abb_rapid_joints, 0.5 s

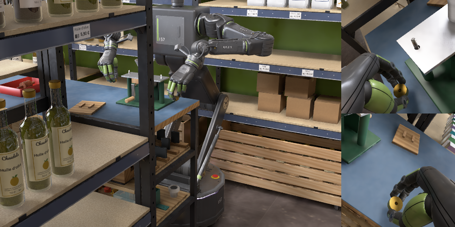R joints 78 59 -86 136 49 -68 78, 398 -134 51, -3 19 -98, 99 16 0, 19, tips 15 28 124, 24 62 125, 6 62 125, -10 42 57, -22 41 51. L joints 68 67 -71 111 67 -56 42, 500 257 50, -3 -19 -98, -99 14 0, 19, tips 15 -28 124, 24 -62 125, 6 -63 125, -10 -42 56, -22 -42 51. Torso joints 360. Base. Camera 2108 1171 607, -82 -48 -32, -50 86 -1
T_ROB_R: MoveAbsJ [78.5,59.4,-86.3,136.2,49.0,-68.0,77.9], vmax, fine, tool0;
T_ROB_R: g_MoveTo 19.4;
T_ROB_R: Set_thumb [15.2,27.6,123.8];
T_ROB_R: Set_index [24.3,61.7,125.4];
T_ROB_R: Set_middle [5.6,62.3,124.8];
T_ROB_R: Set_ring [-9.9,41.6,56.6];
T_ROB_R: Set_little [-21.6,40.8,51.4];
T_ROB_L: MoveAbsJ [68.1,67.2,-70.7,110.7,67.4,-56.1,41.8], vmax, fine, tool0;
T_ROB_L: g_MoveTo 19.3;
T_ROB_L: Set_thumb [15.0,-28.1,124.1];
T_ROB_L: Set_index [23.5,-61.6,124.9];
T_ROB_L: Set_middle [6.0,-63.3,125.2];
T_ROB_L: Set_ring [-10.4,-42.0,56.1];
T_ROB_L: Set_little [-22.0,-41.6,51.0];
Set_torso [360.1];
Set_base [0.0,0.0,0.0];

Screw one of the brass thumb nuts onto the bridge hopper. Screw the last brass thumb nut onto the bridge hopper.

T_ROB_R: MoveAbsJ [89.6,40.9,-81.7,120.1,61.6,-75.7,76.3], vmax, fine, tool0;
T_ROB_R: g_MoveTo 4.7;
T_ROB_R: Set_thumb [17.5,46.6,117.7];
T_ROB_R: Set_index [21.8,52.0,122.1];
T_ROB_R: Set_middle [5.4,52.7,120.9];
T_ROB_R: Set_ring [-10.3,42.9,55.8];
T_ROB_R: Set_little [-21.6,41.8,50.4];
T_ROB_L: MoveAbsJ [78.1,65.7,-65.4,110.5,76.3,-68.8,40.2], vmax, fine, tool0;
T_ROB_L: g_MoveTo 4.1;
T_ROB_L: Set_thumb [17.0,-46.7,119.0];
T_ROB_L: Set_index [22.5,-54.1,122.9];
T_ROB_L: Set_middle [6.0,-52.3,121.3];
T_ROB_L: Set_ring [-10.7,-42.2,55.9];
T_ROB_L: Set_little [-21.4,-41.8,51.5];
Set_base [-0.2,0.1,0.0];
